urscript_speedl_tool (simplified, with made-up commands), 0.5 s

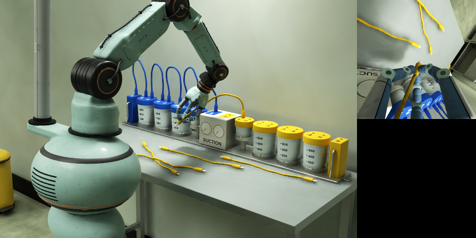R 21 542 1947, -51 84 16, -64 -50 58, 7, tips 0 -11 145, 10 6 145, -10 7 145. Base. Camera 676, 0 27 96, 100 0 0

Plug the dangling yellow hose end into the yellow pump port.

speedl(in_tool([-0.017, -0.017, -0.120, 0.41, -0.33, 0.12]), a=5)
rq_move(175)
set_thumb([0.000, 0.000, 0.000])
set_index([0.000, 0.000, 0.000])
set_middle([0.000, 0.000, 0.000])
set_base([0.000, 0.000, 0.000])
